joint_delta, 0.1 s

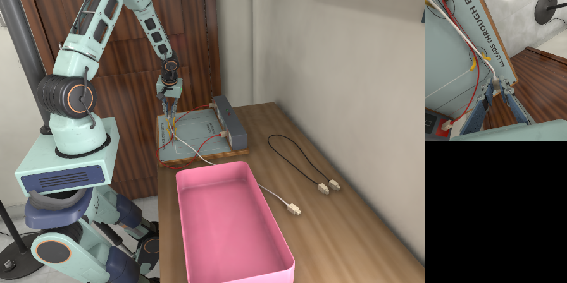R joints -48 38 4 113 50 21 -70, 278 458 62, -10 38 -92, -95 22 20, 17. Torso joints 356. Base. Camera 293 -805 621, 11 86 -50, 98 -17 -7

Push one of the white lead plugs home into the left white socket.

R333518355426369561810492 B500500500
